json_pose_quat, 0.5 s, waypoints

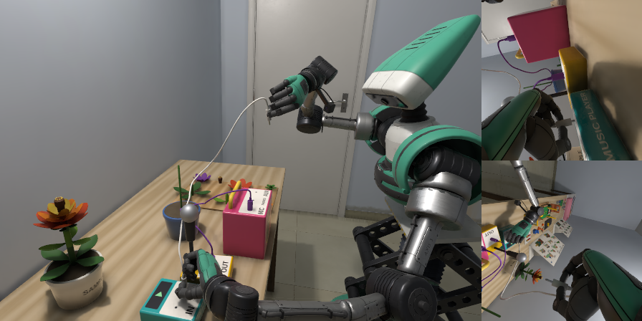R 491 177 398, 86 18 -48, -20 98 -1, 1, tips 17 34 106, 19 55 108, 7 45 62, -10 43 55, -22 42 51. L 635 430 63, 90 -9 -43, 2 99 -16, 2, tips 17 -34 107, 18 -58 108, 7 -43 74, -10 -40 66, -21 -39 59. Base. Camera 399 892 527, 20 -92 -33, -98 -21 1
{"right": {"position": [0.491, 0.177, 0.398], "rotation": [0.509, -0.089, 0.855, 0.050], "gripper": 0.001, "thumb": [0.017, 0.034, 0.106], "index": [0.019, 0.055, 0.108], "middle": [0.007, 0.045, 0.062], "ring": [-0.010, 0.043, 0.055], "little": [-0.022, 0.042, 0.051]}, "left": {"position": [0.635, 0.430, 0.063], "rotation": [0.527, -0.032, 0.846, -0.073], "gripper": 0.002, "thumb": [0.017, -0.034, 0.107], "index": [0.018, -0.058, 0.108], "middle": [0.007, -0.043, 0.074], "ring": [-0.010, -0.040, 0.066], "little": [-0.021, -0.039, 0.059]}, "base": [0.000, 0.000, 0.000]}

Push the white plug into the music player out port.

{"right": {"position": [0.491, 0.178, 0.398], "rotation": [0.509, -0.088, 0.855, 0.049], "gripper": 0.000, "thumb": [0.017, 0.042, 0.103], "index": [0.020, 0.047, 0.103], "ring": [-0.010, 0.043, 0.056]}, "left": {"position": [0.635, 0.430, 0.062], "gripper": 0.000, "thumb": [0.020, -0.051, 0.096], "index": [0.022, -0.041, 0.098], "middle": [0.007, -0.043, 0.069], "ring": [-0.010, -0.040, 0.061], "little": [-0.020, -0.040, 0.055]}, "base": [0.000, 0.000, 0.001]}
